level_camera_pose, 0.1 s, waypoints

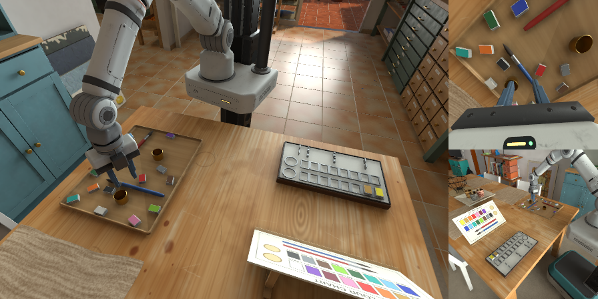R -273 507 403, 0 100 -1, 75 0 66, 38. Camera 574, 1 70 72, 100 -1 0
R432627351500600499575500566038

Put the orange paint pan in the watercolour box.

R408628351500600500580500560038
